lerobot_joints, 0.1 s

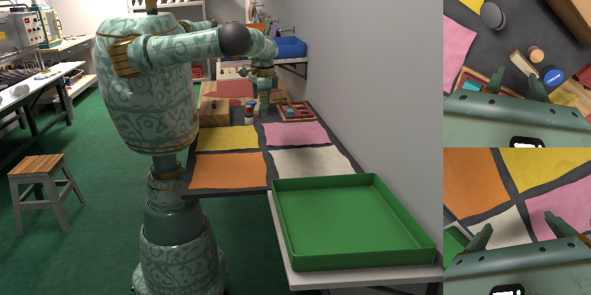R joints 102 7 -107 93 -108 88 -122, 411 19 170, 0 0 -100, 0 100 0, 110. L joints 88 82 -107 115 103 -84 93, 348 414 90, 0 0 -100, -55 84 0, 50. Torso joints 435. Base. Camera 503 -1197 583, -19 89 -42, 98 18 -7
{"right_j1.pos": 101.6, "right_j2.pos": 7.5, "right_j3.pos": -106.6, "right_j4.pos": 93.4, "right_j5.pos": -108.2, "right_j6.pos": 88.3, "right_j7.pos": -122.2, "right_grip.pos": 100, "left_j1.pos": 87.7, "left_j2.pos": 81.8, "left_j3.pos": -106.8, "left_j4.pos": 115.4, "left_j5.pos": 103.1, "left_j6.pos": -83.5, "left_j7.pos": 93.1, "left_grip.pos": 46, "t1.pos": 434.9, "forward.pos": 0.0, "left.pos": 0.0, "turn_left.pos": 0.0}

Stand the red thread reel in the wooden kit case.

{"right_j1.pos": 101.6, "right_j2.pos": 7.4, "right_j3.pos": -106.6, "right_j4.pos": 93.4, "right_j5.pos": -108.2, "right_j6.pos": 88.3, "right_j7.pos": -122.2, "right_grip.pos": 100, "left_j1.pos": 86.9, "left_j2.pos": 85.5, "left_j3.pos": -106.5, "left_j4.pos": 118.6, "left_j5.pos": 102.0, "left_j6.pos": -83.4, "left_j7.pos": 83.6, "left_grip.pos": 46, "t1.pos": 434.9, "forward.pos": 0.0, "left.pos": 0.0, "turn_left.pos": 0.0}
